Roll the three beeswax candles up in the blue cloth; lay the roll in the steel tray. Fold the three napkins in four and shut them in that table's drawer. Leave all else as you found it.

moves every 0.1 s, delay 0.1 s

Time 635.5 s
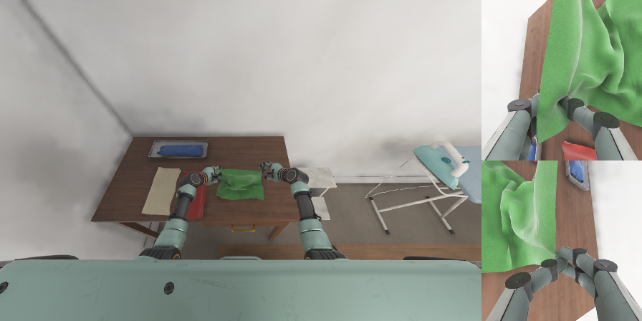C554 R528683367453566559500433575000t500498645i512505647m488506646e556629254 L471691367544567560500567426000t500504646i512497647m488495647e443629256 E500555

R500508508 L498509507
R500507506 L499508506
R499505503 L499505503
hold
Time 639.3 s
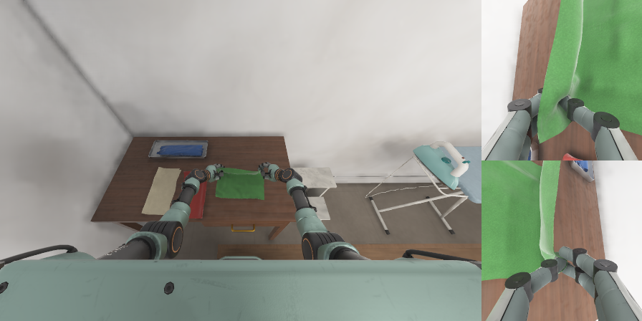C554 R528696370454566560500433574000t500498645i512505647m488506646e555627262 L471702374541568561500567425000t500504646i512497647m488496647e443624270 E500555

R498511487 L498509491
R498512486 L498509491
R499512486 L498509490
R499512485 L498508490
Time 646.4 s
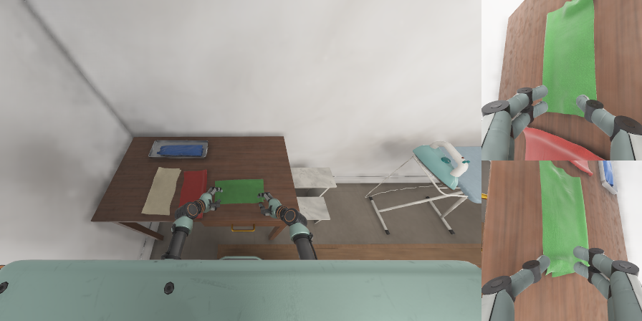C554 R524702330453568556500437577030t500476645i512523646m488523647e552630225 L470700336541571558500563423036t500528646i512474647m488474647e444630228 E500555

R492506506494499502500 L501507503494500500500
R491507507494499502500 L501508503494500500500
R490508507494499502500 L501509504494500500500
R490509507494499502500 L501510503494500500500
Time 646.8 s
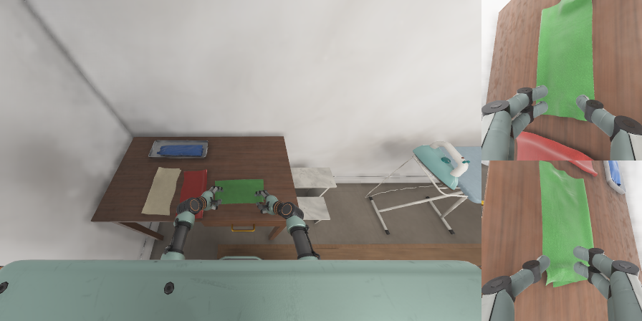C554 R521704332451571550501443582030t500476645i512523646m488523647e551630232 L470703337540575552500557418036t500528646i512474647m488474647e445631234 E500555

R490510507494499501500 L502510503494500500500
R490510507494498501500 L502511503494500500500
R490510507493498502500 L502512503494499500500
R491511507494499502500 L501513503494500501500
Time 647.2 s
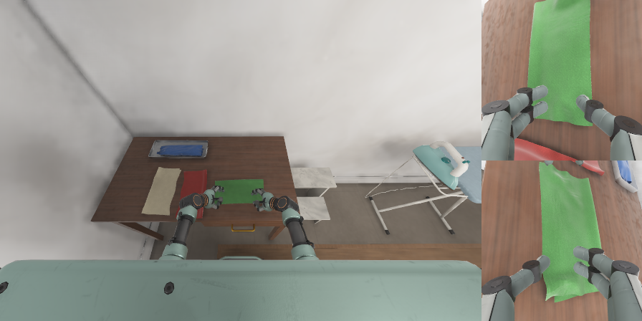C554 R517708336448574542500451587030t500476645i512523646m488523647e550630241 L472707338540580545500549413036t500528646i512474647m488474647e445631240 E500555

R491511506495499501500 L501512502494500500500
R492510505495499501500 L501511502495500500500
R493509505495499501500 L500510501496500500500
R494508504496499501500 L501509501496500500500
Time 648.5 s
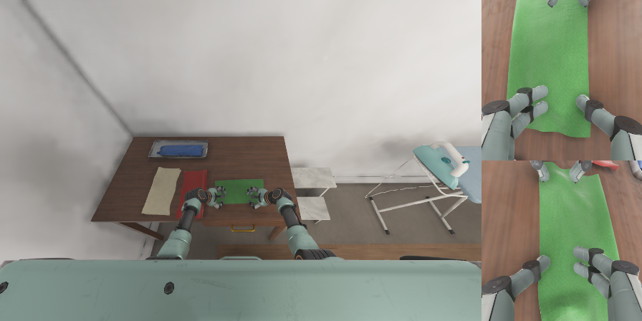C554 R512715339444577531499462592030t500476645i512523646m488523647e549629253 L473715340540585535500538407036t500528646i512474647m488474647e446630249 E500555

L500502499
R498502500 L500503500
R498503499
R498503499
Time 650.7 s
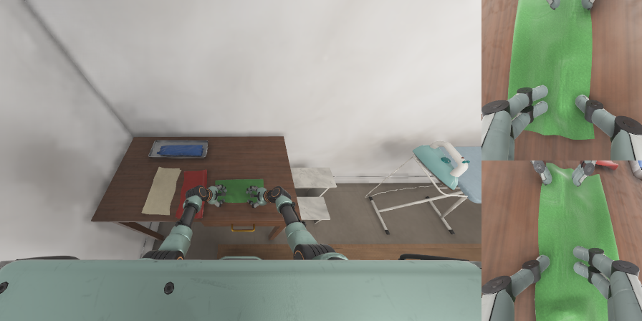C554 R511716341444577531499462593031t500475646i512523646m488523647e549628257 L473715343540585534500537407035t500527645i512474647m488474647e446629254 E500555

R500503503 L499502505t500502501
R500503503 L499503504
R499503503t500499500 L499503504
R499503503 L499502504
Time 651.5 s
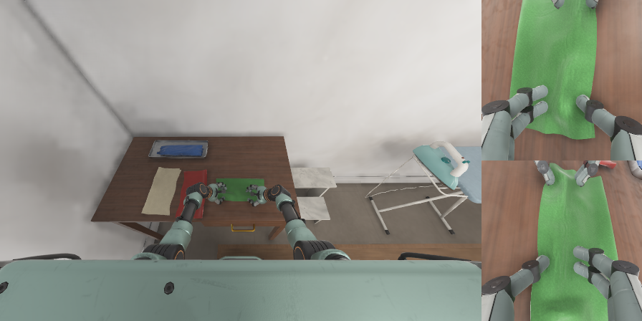C554 R511716343444577531499462593031t500475645i512523646m488523647e549628259 L473715346540585534500537407036t500528645i512474647m488474647e445629257 E500555

hold
hold
R500496501 L499497499t500501501
R501489501 L498491499
R501487499t500500499 L498487499t500499500
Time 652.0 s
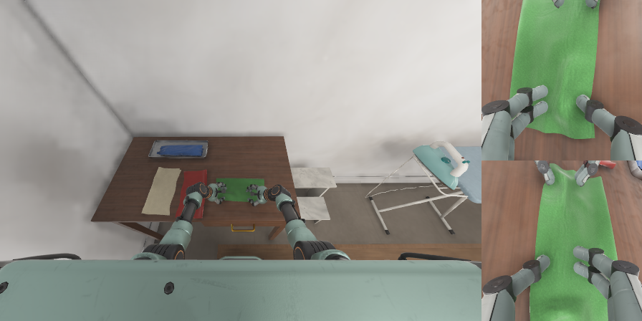C554 R511714343444577531499462592031t500475646i512523646m488523647e549628257 L473714346540585534500537407037t500528646i512474647m488474647e445629255 E500555

R501488499500500500500t500497499i500504500m500503500 L497487498
R502492500499499500500t500489499i500512500m500512500 L496491496501500500500t500499499
R504496501498498499500t500481500i500520500m500520500 L495495494
R506498502498497498500t500475500i500525500m500525500 L494496493502500501500
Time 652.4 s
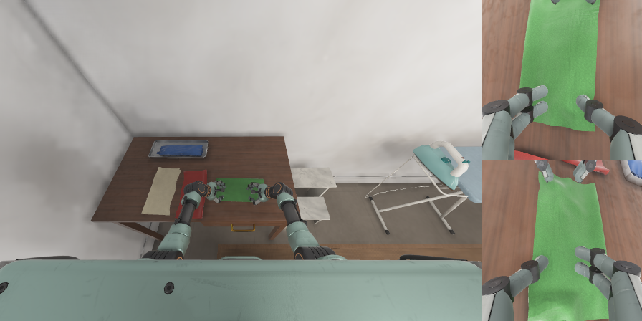C554 R513709343444578529498463593050t500466646i512533647m488533647e550629256 L472708345539585535500538408036t500527646i512474647m488474647e445630251 E500555

R506498502498497498500t500474500i500527500m500527500 L494495492
R507498502498496498500t500472500i500527500m500528500 L493494490502499500500
R508497503497496498500t500477500i500524499m500521500 L492494489502499500500
R509497503497495498500t500486500i500516499m500514499 L491493488503500501500
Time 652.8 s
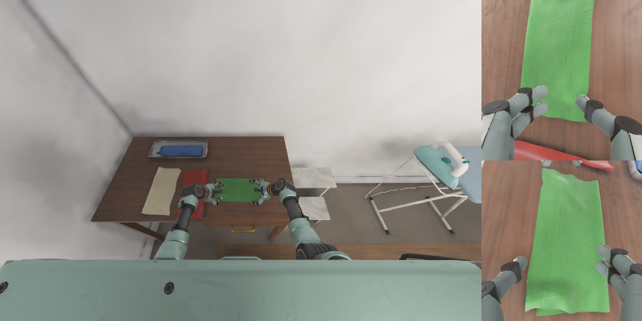C554 R516708344445580524492466594109t500436646i512562647m488563648e551628259 L469706341538584538500541409036t500527645i512474647m488474647e444631244 E500555

R510497502497495498500t500493499m500508499 L490492488503500501500
R511496503496495497500t500496499 L490492488503499501500
R512495503496494497500t500498499 L491491487503499501500
R513494503496494497500t500499500 L490491486503500501500
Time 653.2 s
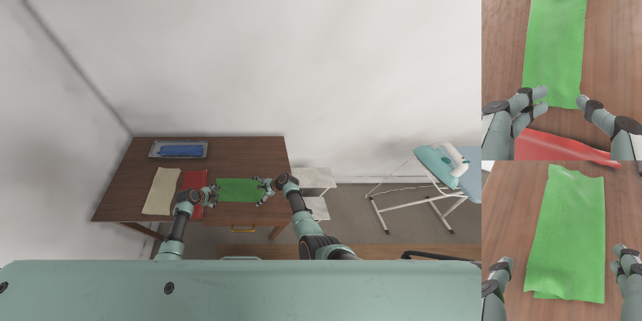C554 R522706346447583514482473595126t500425645i512574646m488574646e554626264 L465701336536583542500545411036t500527645i512474647m488474647e442631235 E500555

R513495502496494497500 L489491486503500501500
R513494503496494497500 L489491486
R513494504496494497500 L489491486503499501500
R514494504496494497500 L489491485503499501500
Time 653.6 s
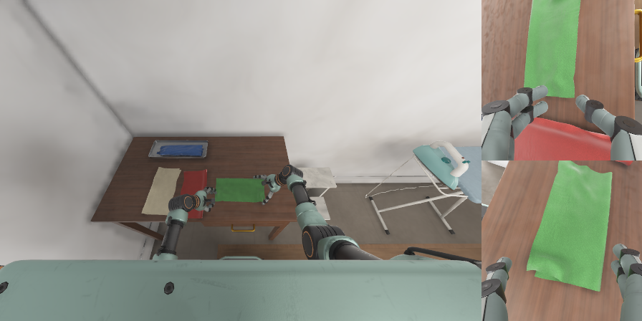C554 R527703347449586505474479594126t500425646i512574646m488574646e557624271 L461697331535582545500548412036t500527645i512474647m488474647e439630226 E500555

R514494503497495497500 L490490485503500501500
R515494503497495497500 L490490486503500501500
R515494503496494497500 L490491487503499500500
R514493504496494498500 L490491487503499500500
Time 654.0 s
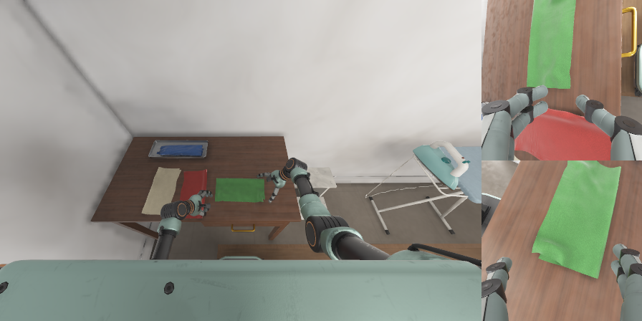C554 R534700348453588497465485593126t500425646i512574646m488574646e560621277 L457692325533581549500552414036t500527645i512474647m488474647e436628218 E500555

R512494503496495498500 L490492487503500501500
R512494503497496497500 L491492488502500501500
R512494503497496497500 L492493489502499501500
R512494502497496498500 L492493490502499501500
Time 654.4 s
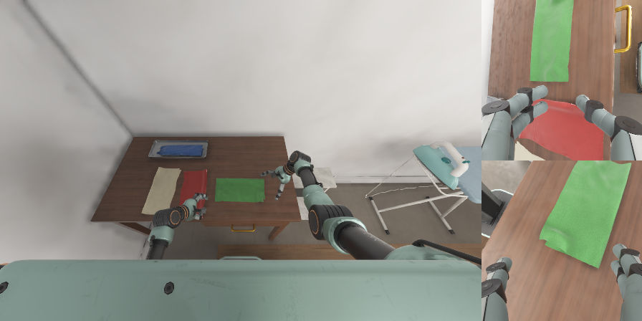C554 R540697350456589488458491590126t500425646i512574646m488574646e562617283 L453688320532579552500555416036t500527645i512474647m488474647e432626211 E500555

R510495502498496498500 L492494490502500500500
R508496502498496498500 L494495491502500500500
R507496502498497499500 L495496493
hold
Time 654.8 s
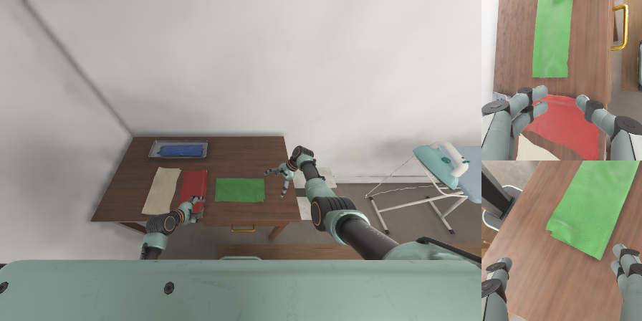C554 R545695351459590482452496588126t500425646i512574646m488574646e564614288 L451685316531578554500557418036t500527645i512474647m488474647e429623206 E500555

hold
L499501499
hold
hold
hold
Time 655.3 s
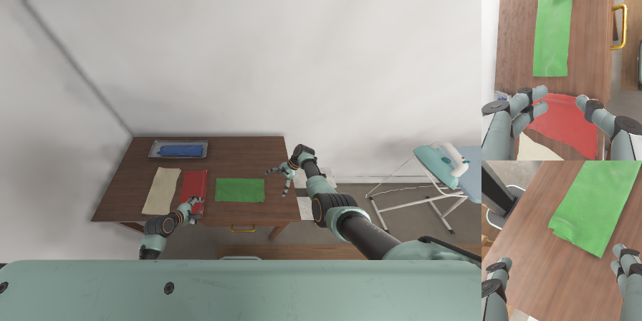C554 R546695351460590482452496588126t500425646i512574646m488574646e564613288 L450684315531578554500557418036t500527645i512474647m488474647e428623206 E500555

B501504500
B504514500
B508528500
B511542500
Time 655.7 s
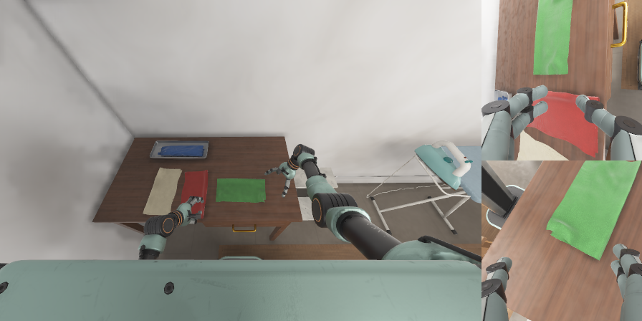C554 R544695351459589482452496588126t500425646i512574646m488574646e560613289 L448684316530578555499557418036t500527645i512474647m488474647e424623207 E500555

B513551500
B514554500
B514551499
B513546499
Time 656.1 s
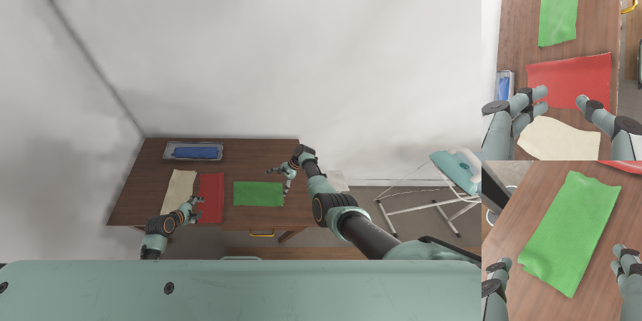C554 R555693351461590482452497588126t500425646i512574646m488574646e582612287 L459685315532578554501557418036t500527645i512474647m488474647e448623204 E500555

B509534499
B505520500
hold
L500501497501500500500
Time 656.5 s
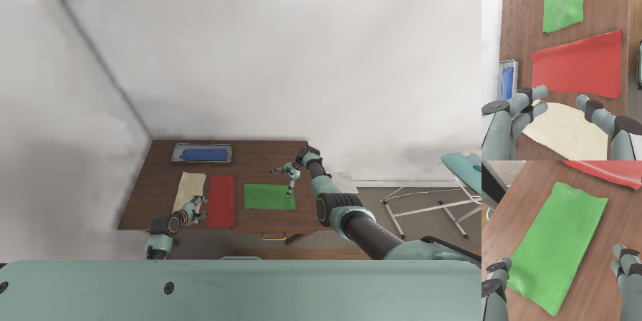C555 R554694350460590482452496588126t500425646i512574646m488574646e575612287 L458684315531578554500557418036t500527645i512474647m488474647e443623204 E500555

hold
hold
hold
R500503499501497499500 L501500500
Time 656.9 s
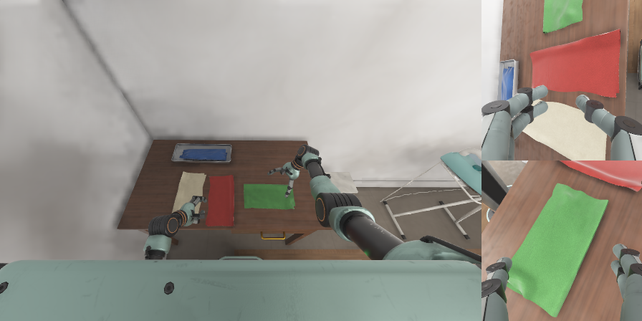C554 R553694351460590482452496588126t500425646i512574646m488574646e574612288 L457684315531578555500558418036t500527645i512474647m488474647e441623205 E500555

R500504496502494499500
R499505494503493498500
R499506493503492498500 L503501498
R498506494504490498500
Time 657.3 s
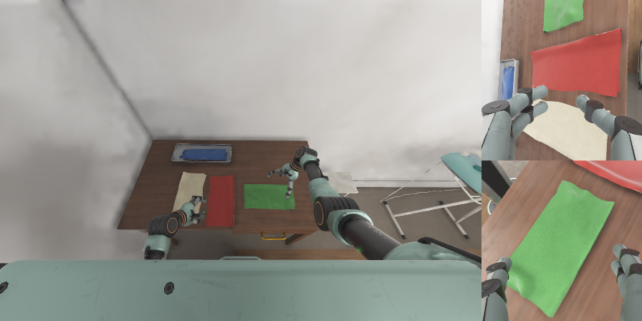C554 R553695349464591482443494582126t500425646i512574646m488574646e573615285 L457683315531578555500558418036t500527645i512474647m488474647e441623205 E500555

R498507494504489497500
R498508494504488496500
R498508494505488497500
R497508494505487497500
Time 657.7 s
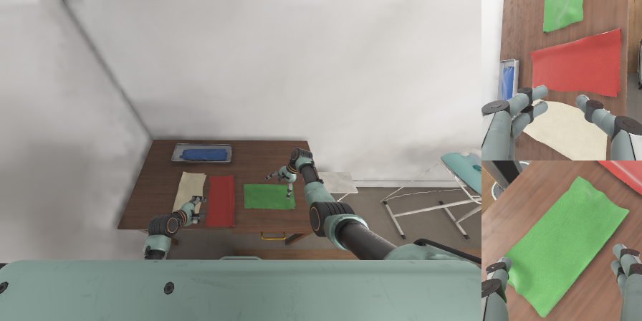C554 R551698346473595482428492568126t500425646i512574646m488574646e570617281 L457684315531578555500558418036t500527645i512474647m488474647e442623205 E500555

R498509494505487496500
R498510494505486496500
R497511495505486496500
R497512496506486496500
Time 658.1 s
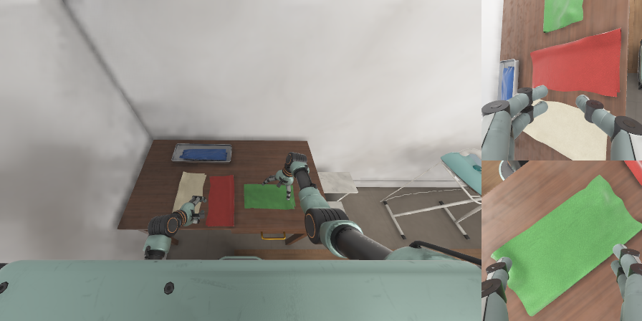C554 R550702344481597484416492553126t500425646i512574646m488574646e566620278 L457683315531578555500558418036t500527645i512474647m488474647e442623205 E500555

R496512497506486497500
R496513497505486497500
R496513498505487496500
R496512499505487496500
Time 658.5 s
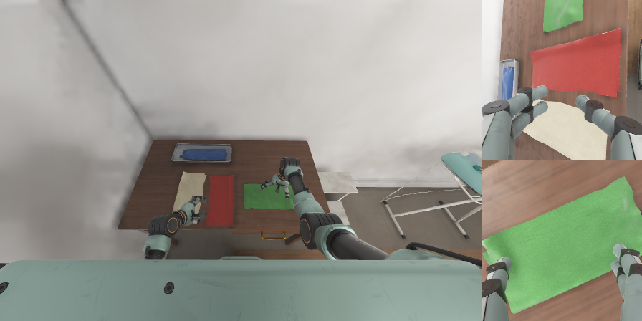C554 R548707343490599490405494532126t500425646i512574646m488574646e562621276 L457684315531578555500558418036t500527645i512474647m488474647e442623205 E500555

R496513499505487497500
R496513499505488497500
R496511499504490497500
R496510499504491497500
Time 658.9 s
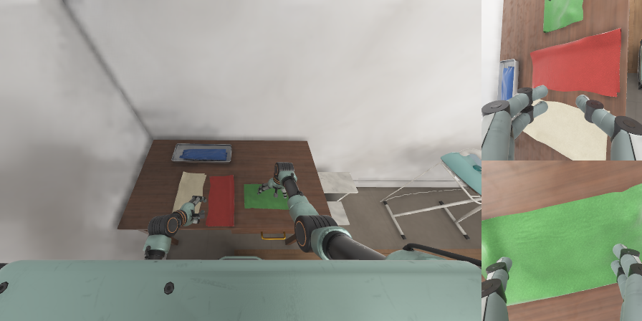C554 R546712344496600496401497514126t500425646i512574646m488574646e558621274 L457684315531578555500558418036t500527645i512474647m488474647e442623205 E500555

R496510500504491498500
R497508500503492498500
R498506500502494498500
R499505500502496499500
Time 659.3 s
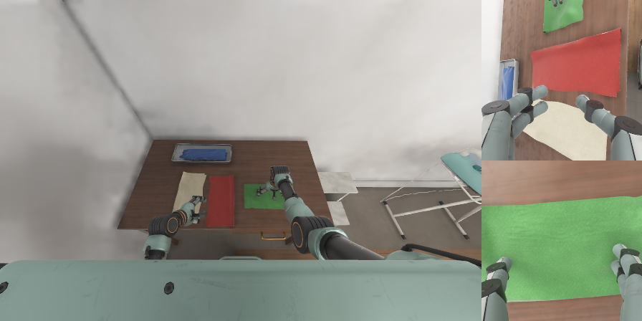C554 R544715344500600499400500503126t500425646i512574646m488574646e556621274 L457684315531578555500558418036t500527645i512474647m488474647e442623205 E500555

hold
hold
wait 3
R503501499
R504501498
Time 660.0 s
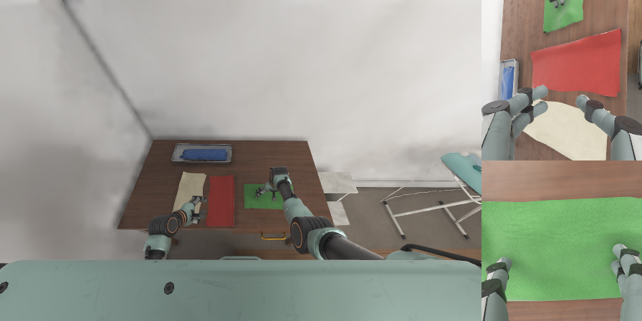C554 R545715344499600500400499502126t500425646i512574646m488574646e556621274 L457684315531578555500558418036t500527645i512474647m488474647e442623205 E500555

hold
hold
hold
R501502500
R501503500
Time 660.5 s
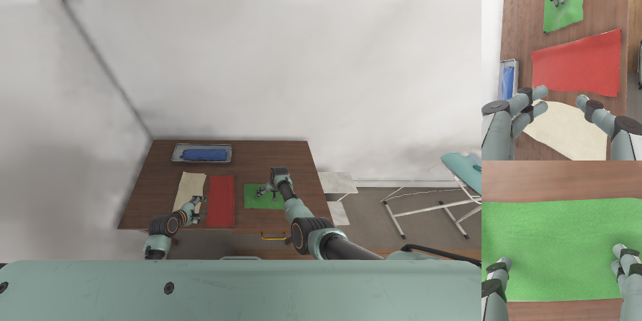C554 R545716344499600500400499502126t500425646i512574646m488574646e556621273 L457684315531578555500558418036t500527645i512474647m488474647e442623205 E500555

R501503499
R501503499
R501504499
R501504499
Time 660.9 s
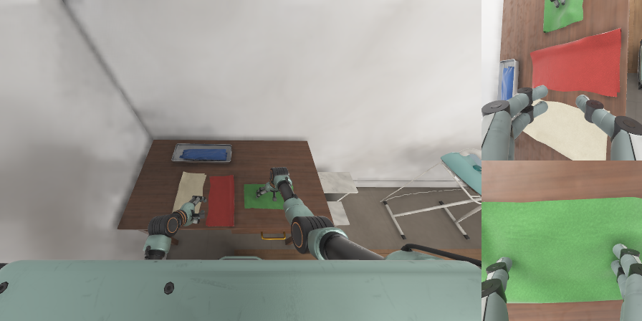C554 R545717344499600500400499502126t500425646i512574646m488574646e556621274 L457684315531578555500558418036t500527645i512474647m488474647e442623205 E500555

R501504499
hold
R502504499500503500500
R503504498500506500500
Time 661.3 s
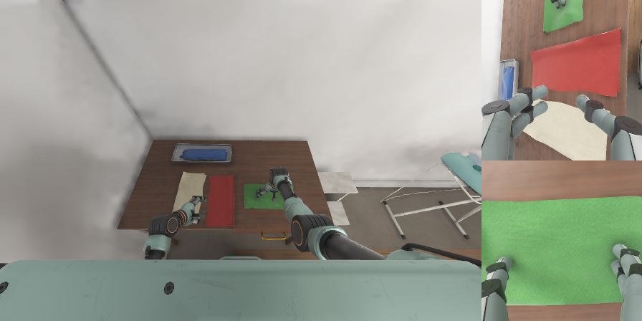C554 R545717344500600500400500503126t500424645i512574646m488574646e557621275 L457684315531578555500558418036t500527645i512474647m488474647e442623205 E500555

R504504497499508501500t500501500
R505503497499509501500
R505503497500510500500i500499501
R505504497500511500500t500502501m500499501
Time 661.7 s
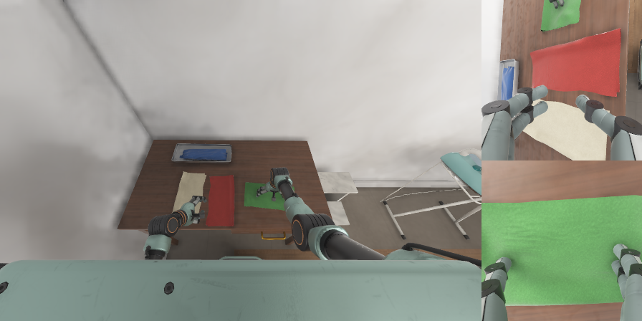C554 R546717344500600500401500515126t500424645i512575646m488575646e557621275 L457684315531578555500558418036t500527645i512474647m488474647e442623205 E500555

R505504497500512501500
R505504497500513501500i500497501m500498501
R505504496500513500500
R505504496499513500500m500498501
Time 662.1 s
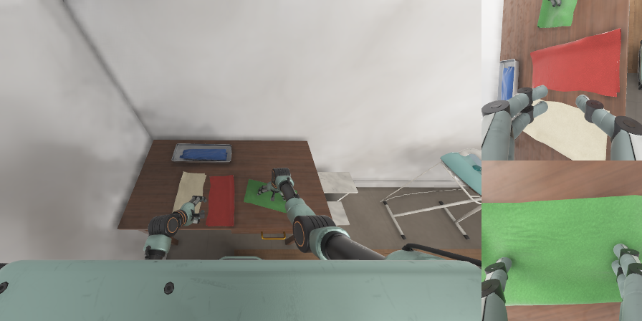C554 R548717344500600501406500534126t500424645i512574647m488575647e558621274 L457684315531578555500558418036t500527645i512474647m488474647e442623205 E500555

R506504496499514501500t500502501
R506504497500515501500
R506504497500515500500m500497501
R506504496500515500500t500502501
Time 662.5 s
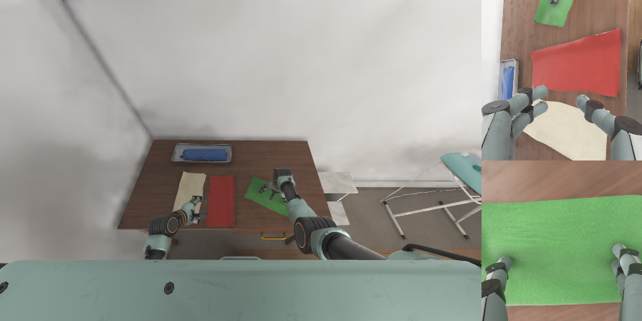C554 R549717343500600500414499551126t500424645i512574647m488575647e559622273 L457684315531578555500558418036t500527645i512474647m488474647e442623205 E500555

R506504496500515501500
R506504496500515501500m500498500
R506504496500515500500
R505504496500515500500t500502500
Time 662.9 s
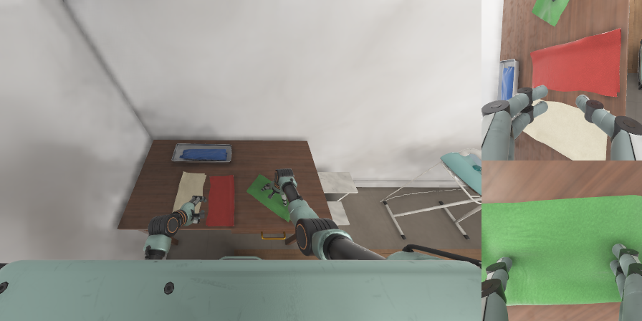C554 R551717343500600501427500568126t500425646i512573647m488573647e560622272 L457684315531578555500558418036t500527645i512474647m488474647e442623205 E500555

R505504496500515501500
R506504496500516501500
R506504496500515501500m500501500
R505504497500515500500t500501501
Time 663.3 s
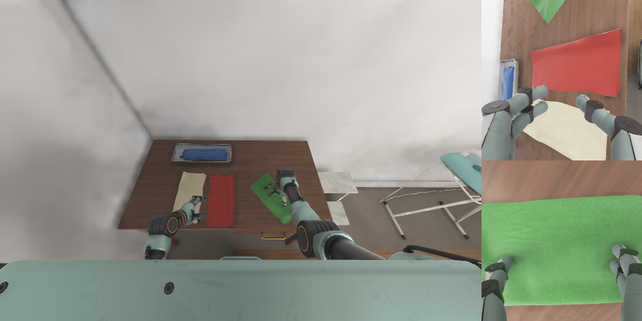C554 R553717342500600501444500583126t500426645i512574647m488573647e561623271 L457684315531578555500558418036t500527645i512474647m488474647e442623205 E500555

R505504497500514500500
R505504497500514501500
R506504497500514501500
R505504497500514500500
